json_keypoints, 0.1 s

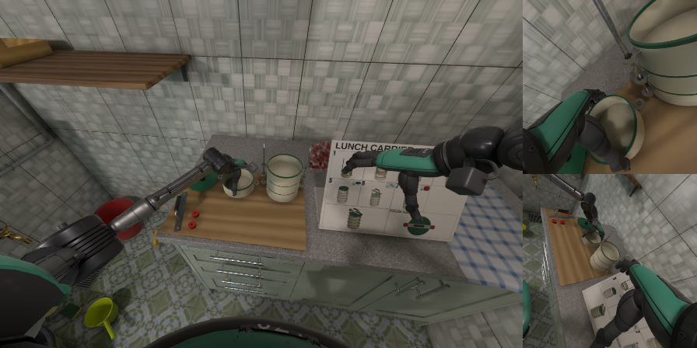R 376 -198 1182, 0 0 -100, 73 68 0, 96, tips 15 -33 109, 21 126 110, 3 127 111, -13 127 108, -30 122 87. L 577 169 956, 2 -2 -100, -100 8 -2, 96, tips 16 19 119, 22 -113 120, 4 -113 122, -13 -110 120, -28 -104 102. Base. Head 8 45. Camera 81 11 1506, 70 10 -71, 14 -99 0
{"right": {"points": [375.7, -198.2, 1302.4, 333.5, -237.9, 1182.4, 418.4, -158.9, 1182.4], "thumb": [15.0, -33.2, 109.2], "index": [20.8, 126.0, 110.4], "middle": [3.5, 126.7, 111.4], "ring": [-12.7, 127.3, 107.7], "little": [-29.8, 122.3, 86.8]}, "left": {"points": [574.6, 171.6, 1075.8, 518.7, 173.7, 954.8, 634.3, 164.5, 956.9], "thumb": [16.0, 19.4, 118.8], "index": [21.6, -112.9, 119.9], "middle": [3.8, -113.2, 121.5], "ring": [-12.8, -110.1, 119.9], "little": [-27.9, -104.4, 101.6]}, "base": [0.0, 0.0, 0.000], "head": [0.142, 0.784]}

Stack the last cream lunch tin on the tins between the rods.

{"right": {"points": [376.0, -198.0, 1302.4, 333.8, -237.8, 1182.4, 418.7, -158.8, 1182.4], "thumb": [15.4, -32.7, 110.1], "index": [20.8, 126.6, 109.7], "middle": [3.5, 126.8, 111.4], "little": [-30.0, 122.5, 86.6]}, "left": {"points": [575.2, 173.0, 1081.5, 518.4, 175.7, 960.9, 634.1, 166.5, 962.1], "thumb": [12.0, 10.6, 120.7], "index": [20.5, -96.7, 124.9], "middle": [4.7, -104.8, 123.5], "ring": [-11.8, -105.0, 122.0], "little": [-28.0, -104.5, 101.5]}, "base": [0.1, 0.0, 0.000]}
